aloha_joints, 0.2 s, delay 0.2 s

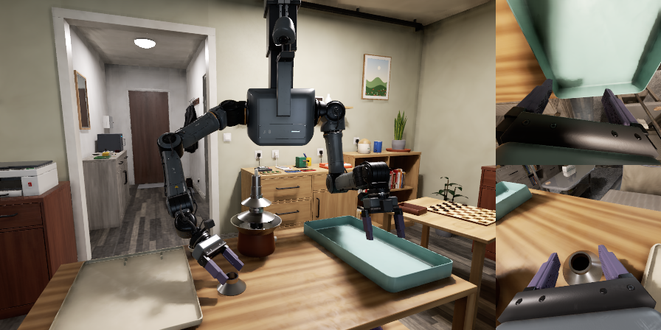R joints 54 49 -98 72 -2 24 -122, 582 -227 48, 46 72 -53, 84 -54 0, 73. L joints 5 4 -1 108 3 -95 -2, 509 275 123, 31 6 -95, -2 100 5, 94. Torso joints 441. Base. Camera 1298 -196 473, -99 3 -14, 3 100 0
[0.086, 0.064, -0.010, 1.883, 0.051, -1.659, -0.027, 1.00, 0.945, 0.860, -1.702, 1.249, -0.036, 0.420, -2.125, 0.78, 0.441, 0.000, 0.000, 0.000]

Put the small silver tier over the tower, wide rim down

[0.086, 0.064, -0.009, 1.883, 0.051, -1.659, -0.028, 1.00, 0.938, 0.844, -1.701, 1.229, -0.031, 0.421, -2.126, 0.78, 0.441, 0.000, 0.000, 0.000]
